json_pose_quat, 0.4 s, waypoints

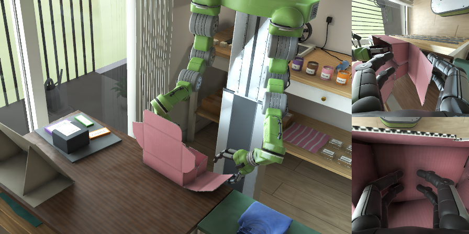R 505 -43 901, 1 18 -98, 0 98 18, 26, tips 18 -21 146, 18 21 147, -18 21 147, -18 -23 147. L 467 210 962, -2 -74 -67, 2 67 -74, 70, tips 18 43 147, 18 -43 147, -18 -43 147, -18 45 147. Base. Camera 1646 826 1968, -69 -51 -51, -62 79 5
{"right": {"position": [0.505, -0.043, 0.901], "rotation": [0.002, 0.002, 0.996, 0.093], "gripper": 0.026, "thumb": [0.018, -0.021, 0.146], "index": [0.018, 0.021, 0.147], "middle": [-0.018, 0.021, 0.147], "ring": [-0.018, -0.023, 0.147]}, "left": {"position": [0.467, 0.210, 0.962], "rotation": [0.004, -0.011, -0.914, 0.405], "gripper": 0.070, "thumb": [0.018, 0.043, 0.147], "index": [0.018, -0.043, 0.147], "middle": [-0.018, -0.043, 0.147], "ring": [-0.018, 0.045, 0.147]}, "base": [0.000, 0.000, 0.000]}

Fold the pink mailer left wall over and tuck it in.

{"right": {"position": [0.502, -0.044, 0.892], "rotation": [0.005, 0.002, 0.996, 0.093], "gripper": 0.034, "thumb": [0.018, -0.029, 0.149], "ring": [-0.018, -0.025, 0.148]}, "left": {"position": [0.497, 0.183, 0.997], "rotation": [-0.001, -0.003, -0.914, 0.407], "gripper": 0.069, "index": [0.018, -0.043, 0.146], "ring": [-0.018, 0.042, 0.147]}}
